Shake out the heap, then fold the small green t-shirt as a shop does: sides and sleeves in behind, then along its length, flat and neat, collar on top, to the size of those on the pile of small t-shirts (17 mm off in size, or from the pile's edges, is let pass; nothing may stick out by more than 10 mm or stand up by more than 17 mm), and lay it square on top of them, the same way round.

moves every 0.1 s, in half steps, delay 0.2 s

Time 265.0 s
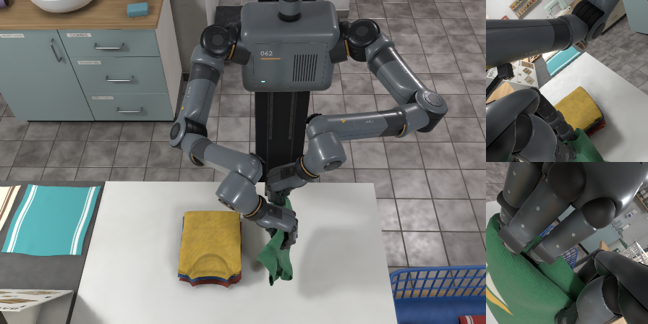C553 R516768393505598483600495499002t515533625i524551625m506552627r487549622e451756470 L516760422501600500600499499000t514461623i524449625m506447625r487452621e613729466

R458488507 L460488508
R456490506501500503500 L458490507
R458492507 L458492507
R462492507 L460492506
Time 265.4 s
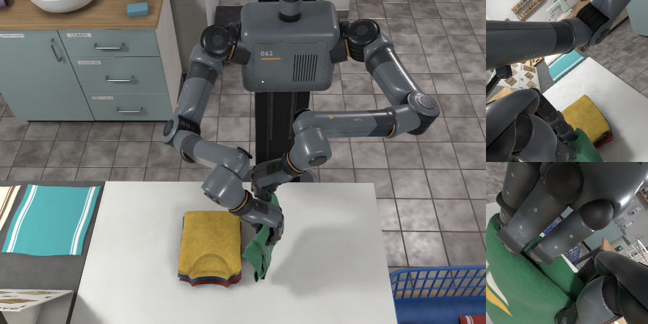C553 R506764394502598483600498499002t515533625i524551625m506552627r487549622e446755471 L507757424500600501600500499000t514461623i524449625m506447625r487452621e606728463

R465494506501502503500 L465494506
R468496505 L468496505
R472496506 L472496506
R475496505499500502500 L475498505499500502500
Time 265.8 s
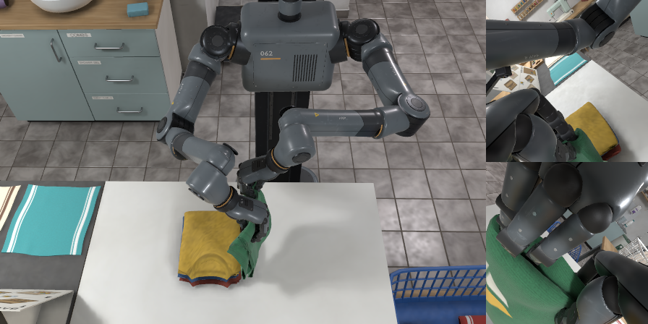C553 R497763396501599483600499499002t515532625i524551625m506552627r487549622e442755473 L498755425500600501600500499000t514461623i524449625m506447625r487452621e600727461

R478498504 L478498504
R482500504 L482498504
R490500502 L489498503
R497500501502500501500
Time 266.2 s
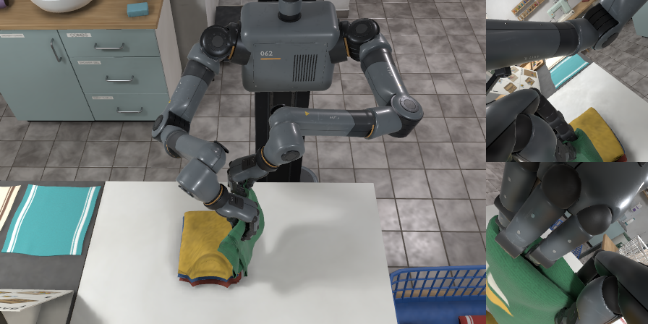C553 R492762397500598482600500498002t515532625i524551625m506552627r487549622e439755475 L492755426500600500600500499000t514461623i524449625m506447625r487452621e595726459

L500500500
hold
R500498500
hold
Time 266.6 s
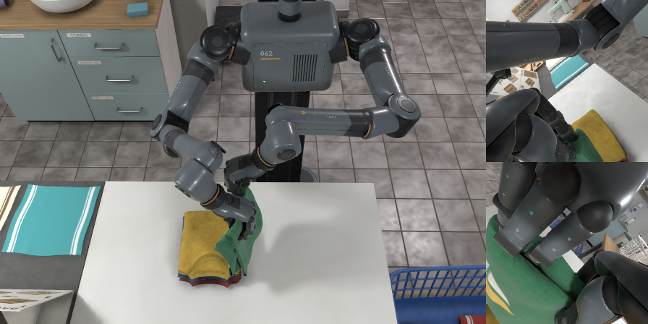C553 R490762397500599483600500499002t515532625i524551625m506552627r487549622e438755475 L490755426500600500600500499000t514461623i524449625m506447625r487452621e594726459

hold
hold
hold
hold
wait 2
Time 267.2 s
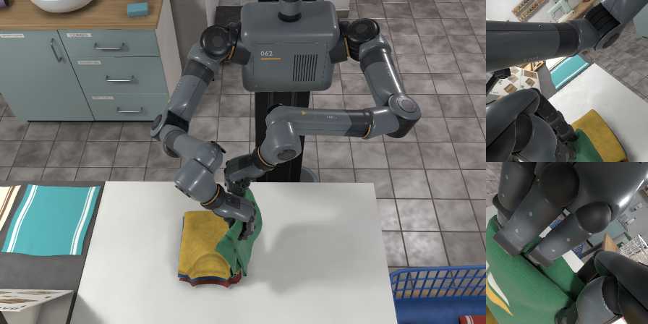C553 R490762397500599483600500499002t515532625i524551625m506552627r487549622e438755475 L491755426500600500600500499000t514461623i524449625m506447625r487452621e594726459

R495494502499500502500 L495494502
R489486503 L489486503
R485478503499500502500 L484480505501500503500
R479476505501500503500 L479476505500500504500e486486497
R475476505501500503500 L476474503500500504500e488482498
R472476506500500504500 L472478506499500506500
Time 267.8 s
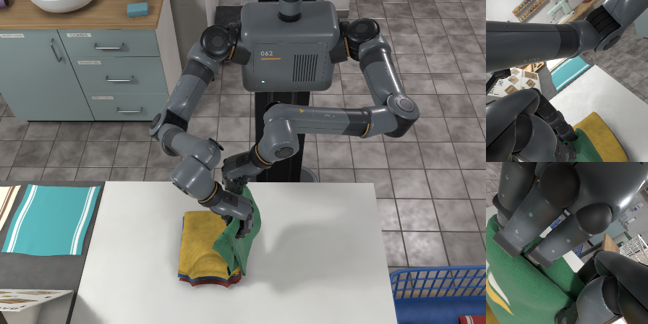C553 R488760397499598482600501498002t515532625i524551625m506552627r487549622e437753475 L488752426499600500600501499000t514461623i524449625m506447625r487452621e592725459

R466482504 L465484506501500507500
R461486504500502504500 L461486504501500507500
R453494507502502505500 L456492506501500507500
R451494508501500507500 L453494507498500508500
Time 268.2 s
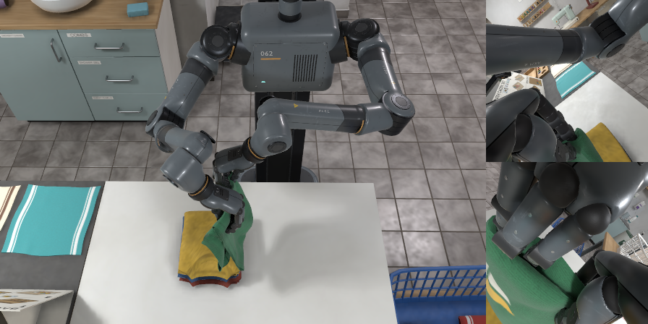C553 R482755398496598482600503499002t515532625i524551625m506552627r487549622e435751475 L482747427495600500600505499000t514461623i524449625m506447625r487452621e588723458

R450494505501500507500e469480515 L451494508498500508500
R449494507e461472518 L449496507501500507500
R447494506500502504500e466476518 L450496505501500507500
R447498506501502507500 L450498505500500509500
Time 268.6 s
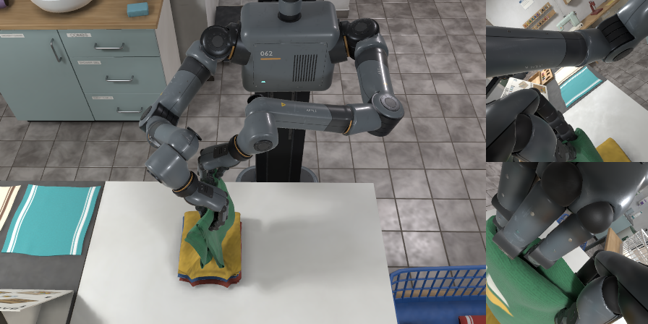C553 R471754399492598483600508498002t515532625i524551625m506552627r487549622e429748478 L472746429490599500599510499000t514461623i524449625m506447625r487452621e581723458

R449498507e475482516 L450498505500500509500
R450498505502500505500e471476521 L452500506500500509500
R447500506501502507500e474478520 L451502508498500508500
R444502507501502507500 L449504507498500508500
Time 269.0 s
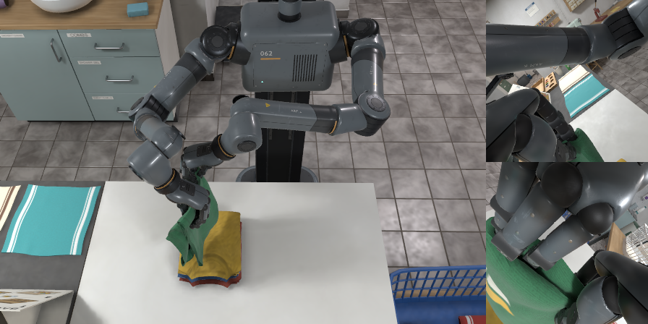C553 R459753401488598483599511497002t515532625i524551625m506552627r487549622e423744482 L460745430484599501599516499000t514461623i524449625m506447625r487452621e573723458

R444506507501500507500 L447506506500500509500
R445506505500500509500 L447508506500500509500
R450508505500502509500 L450510505500500509500
R452510506501502507500 L455512503500500509500
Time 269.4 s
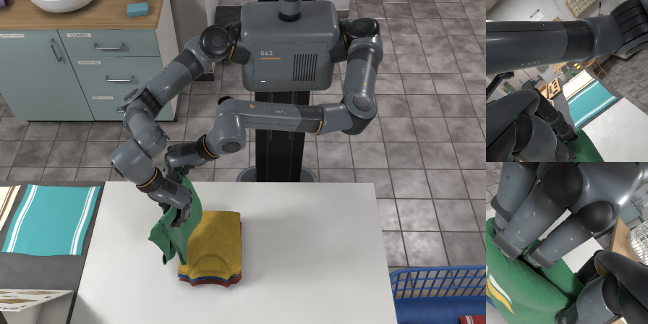C553 R447754402483597484599516496002t515532625i524550625m506552627r487549622e418740485 L449746431478598501598522499000t514461623i524449625m506447625r487452621e564724460

R459512505501500507500 L464514504500500509500
R469514504501500507500 L470516505500498509500
R477522501499502506500 L478524502500498509500
R481530501499502506500 L484530500499500506500
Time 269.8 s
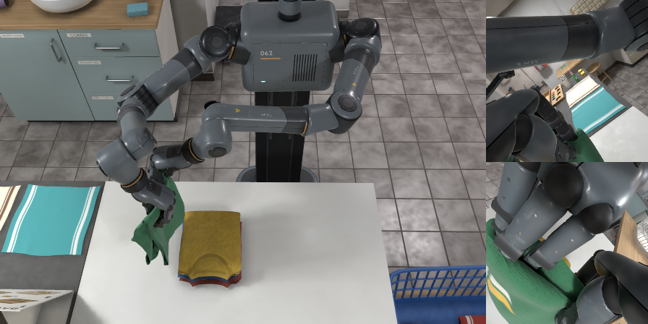C553 R436756403478596484598522495002t515532625i524550625m506552627r487549622e415740488 L438749432472596501596528498000t514461623i524449625m506447625r487452621e556725462

R486532501 L488534501500500504500
R490530502500500504500 L490532502500500504500
R493526501500500504500 L493528501
R496520503 L497522501499500502500e500506500
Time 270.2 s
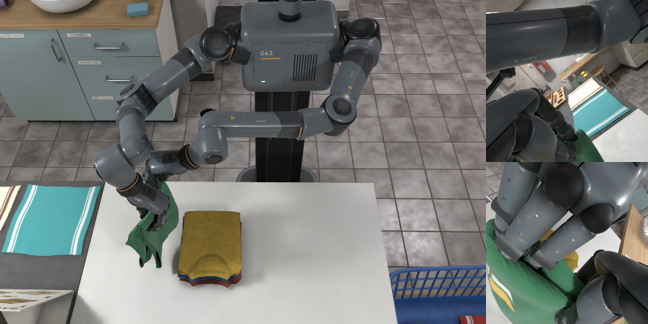C553 R432762403474595484597525494002t515532625i524550625m506552627r487549622e414741490 L434755432468595501595532499000t514461623i524449625m506447625r487452621e554730464

R499512502 L499512502499500502500
hold
hold
hold
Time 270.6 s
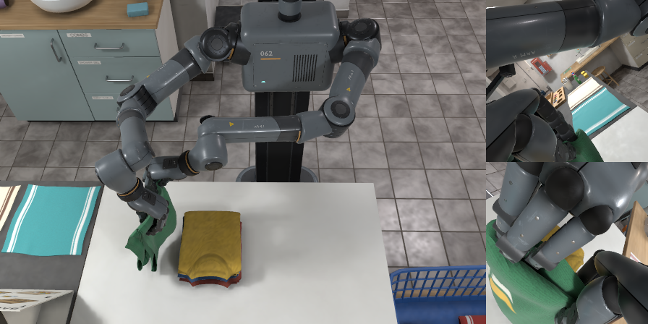C553 R430767403472595484596527494002t515532625i524550625m506552627r487549622e414743492 L433760432466594500594534499000t514461623i524449625m506447625r487452621e554732464

hold
hold
hold
hold
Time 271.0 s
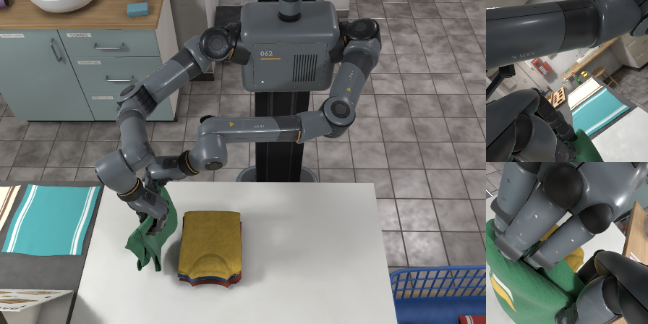C553 R430767403472595484596527494002t515532625i524550625m506552627r487549622e414743492 L433760432466594500594534499000t514461623i524449625m506447625r487452621e554732464

hold
hold
hold
hold
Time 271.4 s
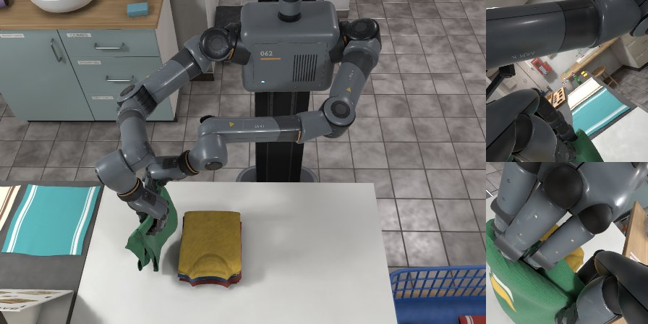C553 R430767403472595484596527494002t515532625i524550625m506552627r487549622e414743492 L433760432466594500594534499000t514461623i524449625m506447625r487452621e554732464

hold
hold
hold
hold
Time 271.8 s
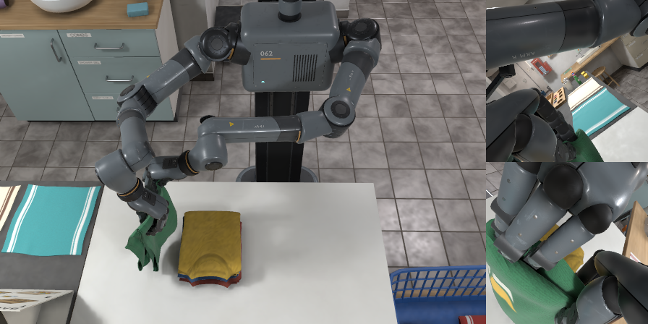C553 R430767403472595484596527494002t515532625i524550625m506552627r487549622e414743492 L433760432466594500594534499000t514461623i524449625m506447625r487452621e554732464

hold
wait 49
R506502501501500503500 L506502501
R511506501 L511506501
R515508501 L515508501501500503500
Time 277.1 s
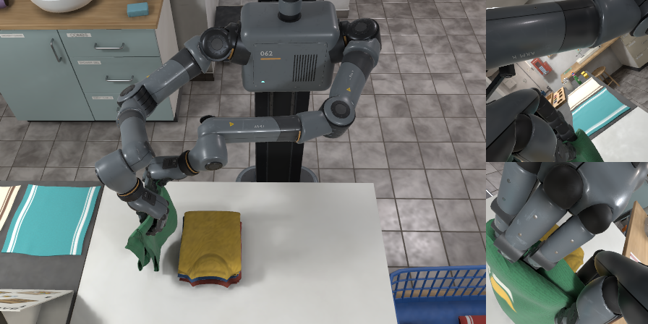C553 R430767403472595484596527494002t515532625i524550625m506552627r487549622e414743492 L433760432466594500594534499000t514461623i524449625m506447625r487452621e554732464

R517508502499500502500 L520510501
R521510502500502504500 L522512501
R524510502 L524512502501500503500
R526512502500500504500 L528514503
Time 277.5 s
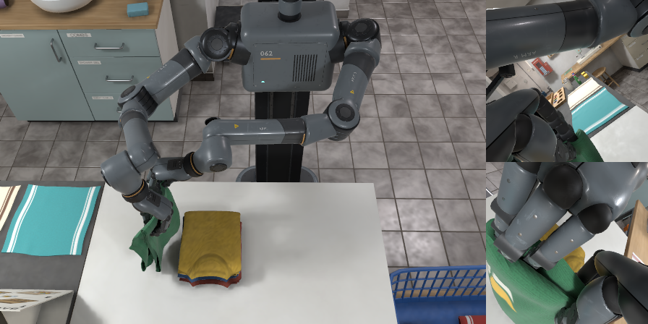C553 R433768403471594484596529494002t515532625i524550625m506552627r487549622e414744492 L436762433465594501594535499000t514461623i524449625m506447625r487452621e558734463

R529514502500500504500 L531514501501500503500
R533514502500500504500 L534514500500500504500
R536512501499502506500 L538516502500500504500
R540512501501502507500 L540514501500502504500
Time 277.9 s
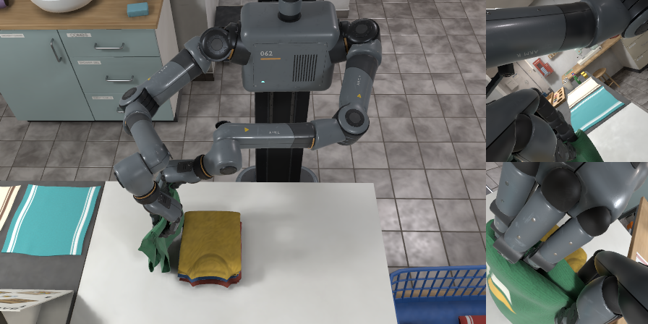C553 R438771404468593484595532493002t515532625i524550625m506552627r487549622e415746491 L442764433463593501593537499000t514461623i524449625m506447625r487452621e565738462

R540512501500500509500 L540512501499502506500
R538510500500500509500 L540512501501500507500
R538510500501502507500 L540514501502500505500e546516504
R538512500499502506500 L540514501502500505500
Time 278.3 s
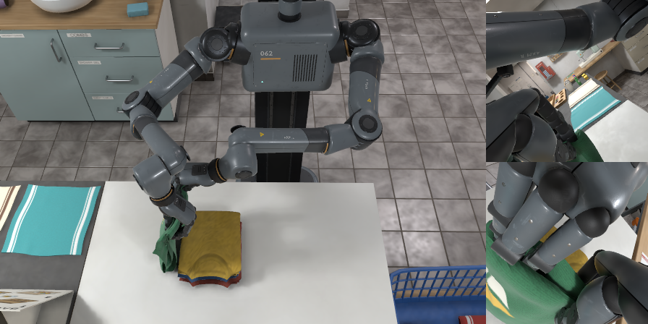C553 R446774404463591484593537493002t515532625i524550625m506552627r487549622e417747490 L450767433459591500591541499000t514461623i524449625m506447625r487452621e574743462

R536514501499502506500 L538514500501500507500
R534516500500502509500 L538518500501500507500
R534516500501500512500 L537520499500502509500
R534518500501500512500 L537522499502502510500
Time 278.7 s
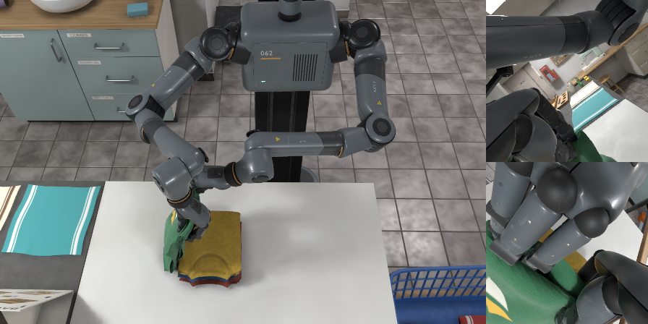C553 R455777404458589485591541491002t515532625i524550625m506552627r487549622e420749487 L458770433455589501589545499000t514461623i524449625m506447625r487452621e584747463

R532520499499502511500 L537522499502500510500
R531522501499502511500 L534524500500500509500
R531522501501502512500 L533526502500500509500
R530522500500502513500 L531526501502500510500
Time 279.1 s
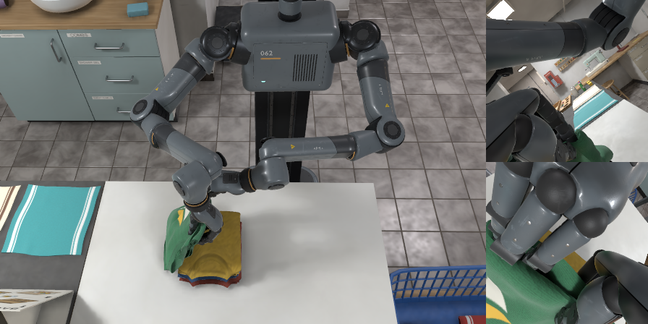C553 R461781404450586486587549490002t515532625i524550625m506552627r487549622e423750484 L466775433448586501586552499000t514461623i524449625m506447625r487452621e593754467

R528524499500502513500 L532528499501500512500
R527526501500502513500 L531530501501500512500
R527526501500502513500i498478489 L530530500501500512500
R525526500500502513500 L529532502500502513500
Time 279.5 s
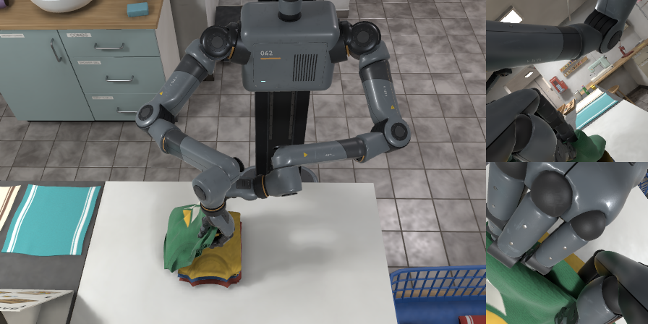C553 R468786404442581487582557489002t515532625i524550625m506552627r487549622e428752481 L473781433442581501581558499000t514461623i524449625m506447625r487452621e599760472

R523526499500502513500 L528532499500502513500
R522524498500502513500t508545478 L523532499501500512500
R519522499500502513500 L521530500501500512500e505528525
R516520500499502511500 L518526500502500510500
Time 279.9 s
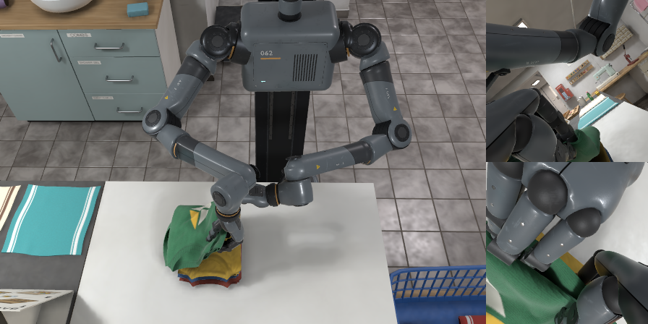C553 R473792404434574488575565488002t515532625i524550625m506552627r487549622e433753478 L479787433434575501575566499000t514461623i524449625m506447625r487452621e603768479

R512516499500502509500 L516524500501500507500
R509512500499500506500 L511522501501502507500
R507510499499500506500 L509520500501500507500
R505510498 L507516499500500504500
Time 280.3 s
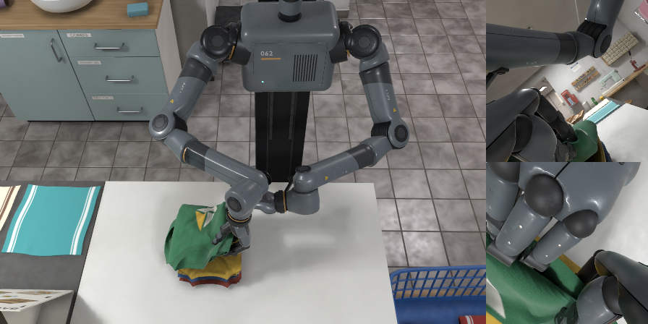C553 R476796403428569489569571487002t515532625i524550625m506552627r487549622e437754476 L483793432429570501570571499000t514461623i524449625m506447625r487452621e603774484

R504508500500500504500 L507514499500500504500
hold
hold
R500498500
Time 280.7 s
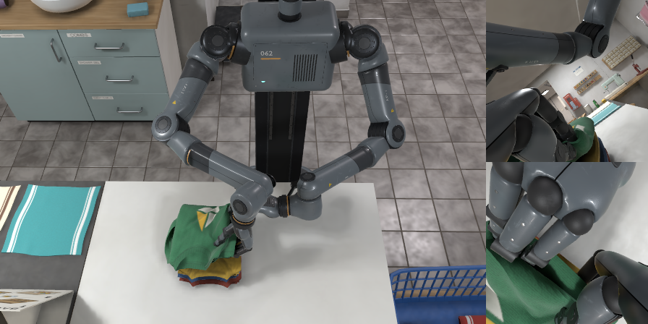C553 R477798403426566489567573486002t515532625i524550625m506552627r487549622e439755475 L485797432426567501567574499000t514461623i524449625m506447625r487452621e602777487

hold
hold
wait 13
R504500500502502501500 L502500501
R509502500 L504502500
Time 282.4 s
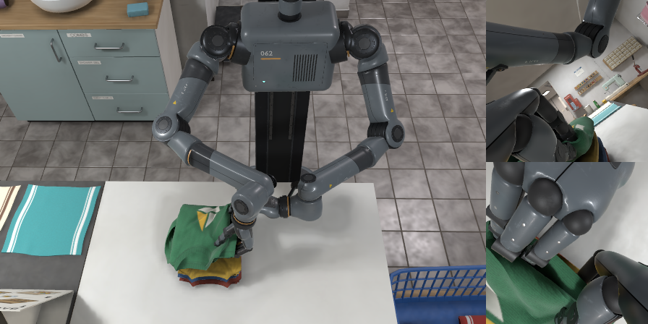C553 R477798403425566489567573486002t515532625i524550625m506552627r487549622e439755475 L485797432426567501567574500000t514461623i524449625m506447625r487452621e602777488

R513502500501500503500 L507504499
R515502501498500504500 L509504500
R516502500498500504500 L511502501
R515500501 L509502500
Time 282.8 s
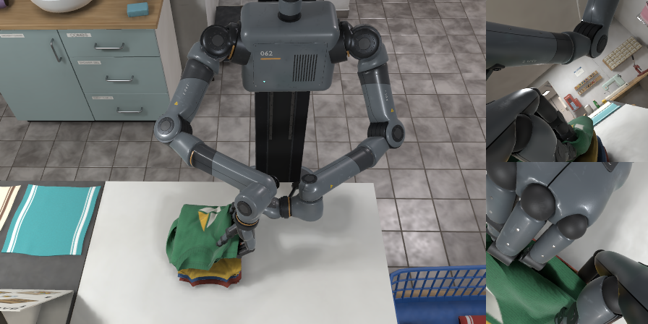C553 R479798403424565490566574486002t515532625i524550625m506552627r487549622e441755474 L486798432426567501567574500000t514461623i524449625m506447625r487452621e602778488

R513500500501500503500 L506502501
R511502501 L506502501
hold
hold
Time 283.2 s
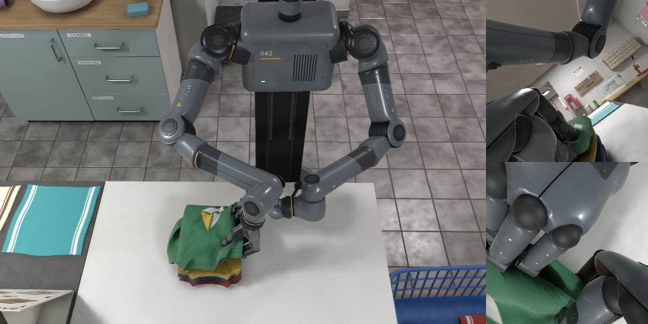C553 R482799403423563490564575486002t515532625i524550625m506552627r487549622e443755473 L487798432426567501567574500000t514461623i524449625m506447625r487452621e603778489

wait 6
Rt507543480i498480490m500486492r500500499 Lt508465482i498521490m500512494r500499500
R500498500t505526489i500494496m500498496r499508500 Lt506480491i499509495m500503496r499493501
R500496500t502500497i501514500m500515498r498524502 Lt504502499i501492500m500491499r499486501
Rt502486499i502521501m500520499r498527501 Lt503513500i501484500m500488499r499484500
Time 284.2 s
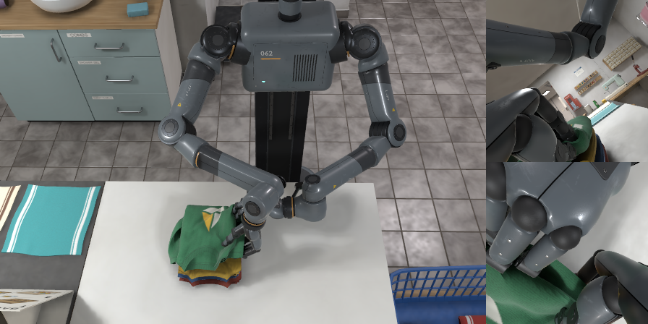C553 R483799403423563490564575486002t515532625i524550625m506552626r487549621e444755472 L488798432426567501567574500000t514461623i524449625m506447625r487452621e604778489

R502496501t502482499i502523499m500519500r498518499 Lt503516501i502481500m500487500
Rt501483500m500515500 Li501487499r499492500
R501502498t500494500i501510499m500516500 Lt500505501i500496500m500496500
R501502498i501506500m500514499 L501500498
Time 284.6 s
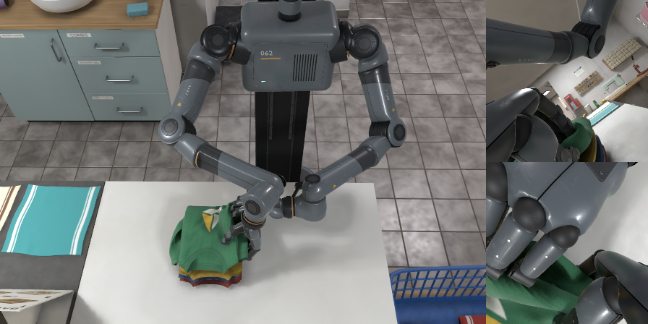C553 R482798403423563489564575486027t517524623i525568625m506565624r485574622e444755472 L488798433426567501567574499018t517470623i525436625m506436624r486437621e604778489

R503500499t500502501i500505501m500512501 L504500500t500499500i500502500m500501500r500499500
R504500500 L507500499
R509500500t500501500i500498500 L510500498i500501500
R512502499m500505501 L514500499
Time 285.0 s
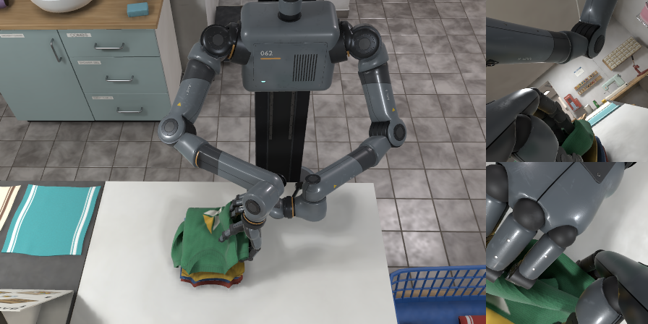C553 R483797403423563490564575486043t517517623i526578624m506577623r485575621e444755472 L488798433426567501567574500027t517475624i525432625m506432624r486433621e604778489

R516502500i500496500m500504501 L518500500
R520502501m500503501 L521498500
R524502502m500501501 L522498498
R527502501m500499501 L523498499
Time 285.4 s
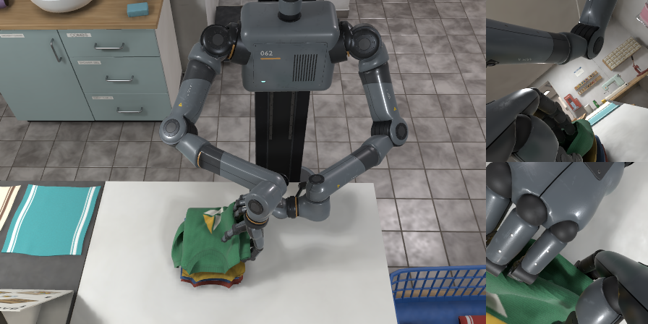C553 R485797403423563490564575486043t517519624i526576624m506580624r485575621e445755471 L491798433426567501567574500025t517474623i525432625m506432625r486432621e606778490

R530502500m500499501 L527498501
R532500499m500498501 L530498500e522492505
R533498497m500496500 L530496498
R534496500m500496499 L532492499
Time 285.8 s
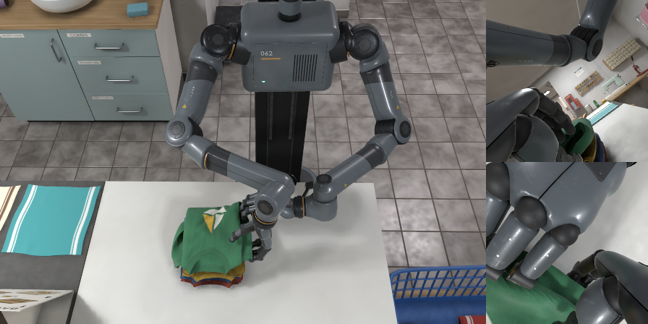C553 R491797403423563490564576486042t517519624i526574625m506580625r485575621e449755470 L496798432426567501567574500025t517474623i525433625m506432625r486432621e609778492

R532494499 L531490501
R531490501 L529490502
R530488500 L525488500
R525488500 L522486501
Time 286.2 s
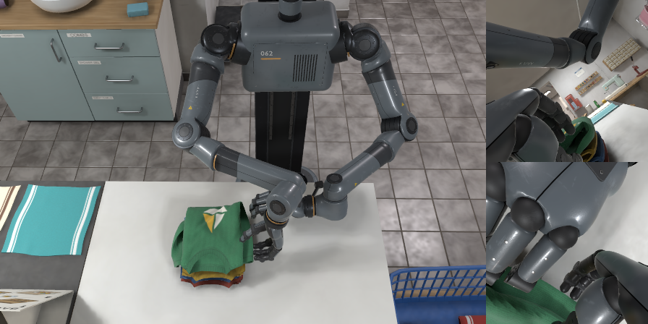C553 R498796403423563490564576486040t517519624i526574625m506575625r485575621e455754468 L503796432426567501567574500025t517474623i525433625m506432625r486432621e614777494

R519488499 L518486500
R513490500 L513488500
R507494499 L507494499
hold
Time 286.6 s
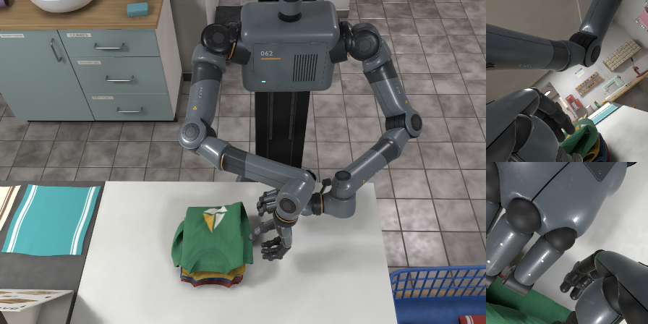C553 R504794403423563490564576487040t517519624i526574625m506575624r485575621e459753466 L508793432426567501567574500025t517474623i525433625m506432625r486432621e617776496

R500500500
hold
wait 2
Le487516511
L499500502e469536524
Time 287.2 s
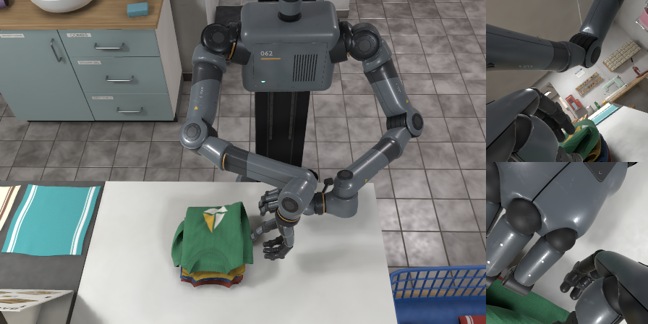C553 R505793403423563490564576486040t517519624i526574625m506575624r485575621e460753466 L509793432426567501567574500025t517474623i525433625m506432625r486432621e618775496

Le459544530
Le453542529
Rt500498500i500502500m500501500r500502500 Lt500501500i500499500m500499500r500498500e449538527
R499496502498502499500t500494500i501507500m500506500r499506500 L502498501499498497500t500507500i501493500m500493500r499493500e468524522
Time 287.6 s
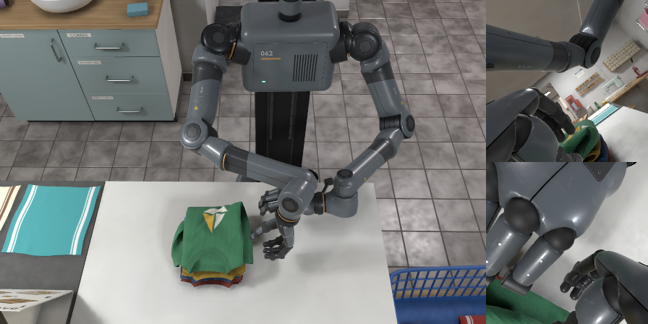C553 R505793403423563490564576486040t517519624i526574625m506575624r485575621e460753466 L509793432426567501567575500025t517474623i525433625m506432625r486432621e612781500

R499490502499504497500 L507494504500496496500t500512500i501488500m500488500r499489500e495508513
R501484503500506496500 L511488506501494494500t500512500i501488500m500488500r499489500
R500480504499508493500i500501500 L512486507502492492500
R497478505500510491500 L511482508501488489500
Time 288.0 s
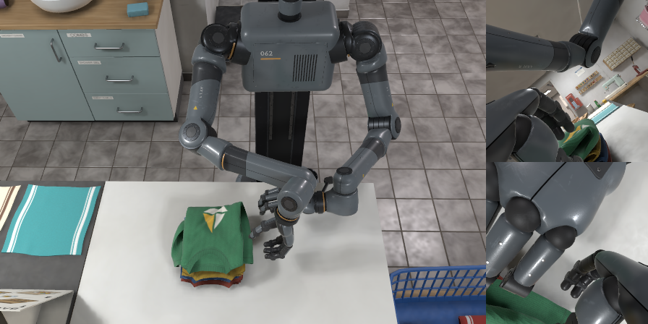C553 R504792403424564491565575485049t517514624i527580625m506580624r484580621e460753466 L510792432427568500568573501037t517480624i526427625m506426625r485426621e606787505

R494478506500510491500 L513480509502488488500
R494474506498510490500e480488499 L516478508502486488500
R496472507499512488500e473476495 L516478508502484488500
R495470509499514488500e471472496 L517476511501484485500
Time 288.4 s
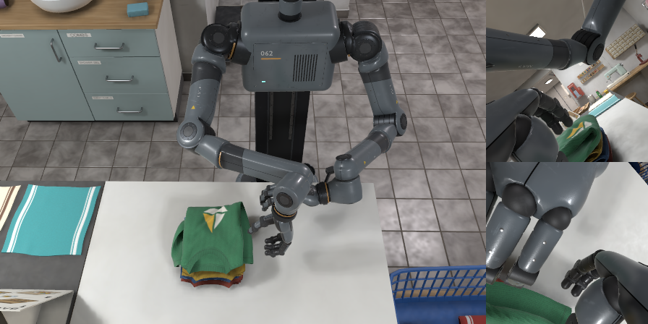C553 R504788404427569496568571481052t517513624i527581625m506581624r484581621e458752466 L513788434432573495573568507052t517487623i527419625m506419625r484419621e611785507

R493468510500514487500e470472497 L518474512502484483500
R492470511500514484500e466474500 L521474511502482483500
R492470511500516484500e464476504 L518474512503480481500
R491474513499518486500e467484507 L518476512504480484500
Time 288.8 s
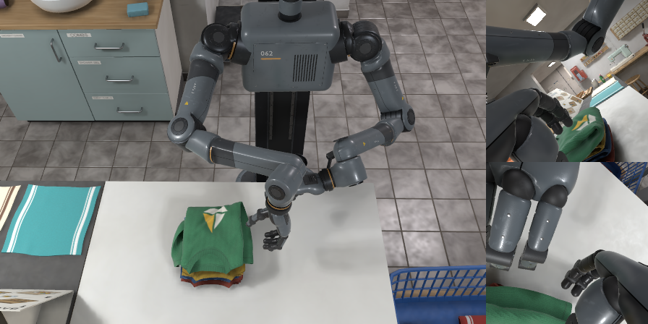C553 R503782406434575502572564474052t517513624i527581625m506581624r484581621e451747466 L517783436442581489579559518052t517487623i527419625m506419625r484419621e617783509

R490476515496518486500 L517478511504482488500
R489480517493518487500 L518482509503486490500
R489480517492520489500 L518482509505488491500
R488482518494520490500 L518480509506488492500
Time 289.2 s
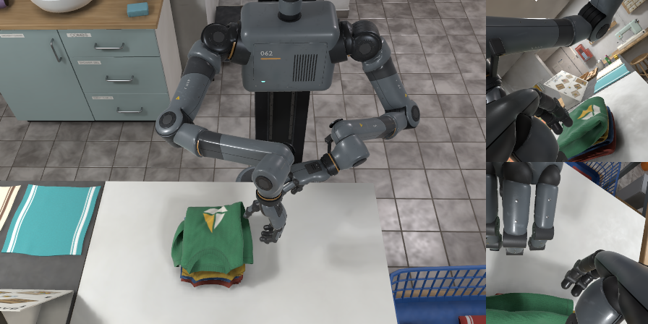C553 R502776409443582508575555463052t517513624i527581625m506581624r484581621e444744467 L522778438453587484581549531052t517487623i527419625m506419625r484419621e621782511

R488480518494518490500 L518482509506488492500
R485480519492518489500 L518482509505488491500
R487482520492520489500 L518482509505488491500
R486482522492520489500 L517482511504488493500
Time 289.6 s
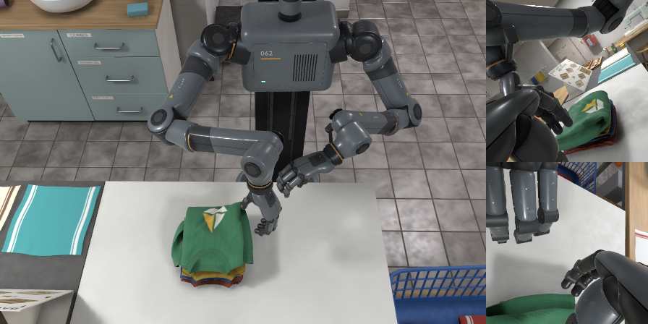C553 R499772413452587511573547450052t517513624i527581625m506581624r484581621e438745471 L526774440460590484581543541052t517487623i527419625m506419625r484419621e622781512

R483482523492518489500 L515482510506488494500
R483484523494518490500 L511482508504490493500e459528501
R482484522494518490500 L514482508505490491500e399566514
R481484524492518489500 L512482507505488491500e345578524
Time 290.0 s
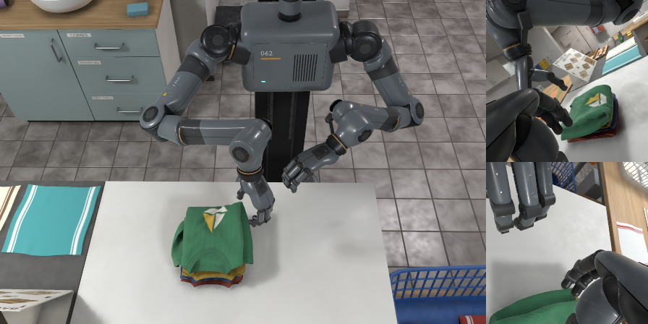C553 R496768418462592512568537437052t517513624i527581625m506581624r484581621e431748476 L530771442467593484579537550052t517487623i527419625m506419625r484419621e623780511

R479486527492520489500 L511484508505488491500e309564527
R478486529494520490500 L512488511506488492500e321534520
R478486529494518490500 L512488511507488490500e366508510
R479488527491518491500 L513488509506488489500e409496501
